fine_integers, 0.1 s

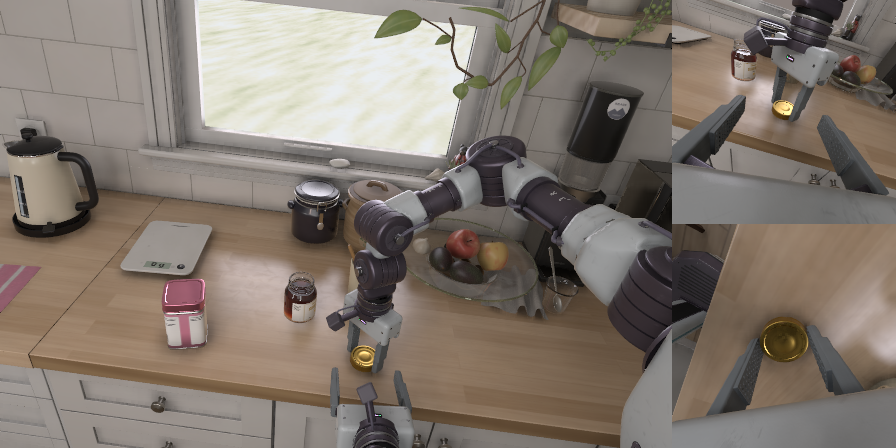R 371 -450 9, -1 0 -100, 74 -67 -1, 58. L 372 -340 78, 11 -98 -19, -99 -11 0, 98. Camera 435 208 712, 3 -85 -52, -99 -9 9
37119,-44980,924,-28656,-12760,67,5758,37219,-34050,7771,14379,-12894,11812,9800

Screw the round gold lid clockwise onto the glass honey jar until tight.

37074,-44983,1415,-28657,-12759,67,3961,37224,-34048,7776,14378,-12894,11812,9800
